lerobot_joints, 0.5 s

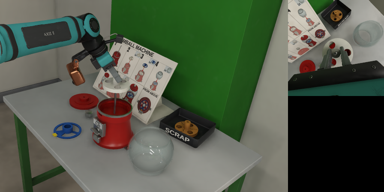R joints -32 -12 108 -25 61 -130, 581 226 271, 54 -10 -84, -19 -98 0, 25. Camera 101 -700 776, 48 73 -48, 86 -50 9
{"j1.pos": -31.9, "j2.pos": -12.2, "j3.pos": 108.0, "j4.pos": -25.1, "j5.pos": 60.8, "j6.pos": -129.5, "grip.pos": 23}

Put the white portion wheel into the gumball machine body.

{"j1.pos": -31.9, "j2.pos": -11.1, "j3.pos": 117.8, "j4.pos": -28.4, "j5.pos": 51.1, "j6.pos": -123.7, "grip.pos": 0}
